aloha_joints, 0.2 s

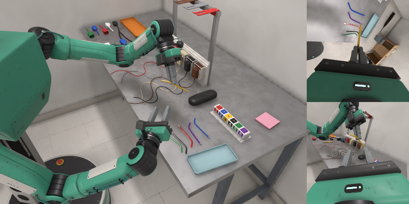R joints 30 -6 -7 95 83 -74 103, 629 48 206, 14 99 10, 91 -16 38, 39. L joints 56 35 -27 100 -104 96 94, 651 199 227, 29 -53 -80, 66 -49 56, 5. Torso joints 566. Camera 724 -546 783, -15 73 -67, 98 18 -3
[0.984, 0.616, -0.479, 1.754, -1.816, 1.683, 1.634, 0.05, 0.523, -0.110, -0.126, 1.653, 1.452, -1.286, 1.792, 0.35, 0.566]

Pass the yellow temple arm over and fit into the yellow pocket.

[0.971, 0.610, -0.437, 1.736, -1.789, 1.672, 1.765, 0.00, 0.550, -0.155, -0.144, 1.573, 1.456, -1.255, 1.705, 0.35, 0.566]
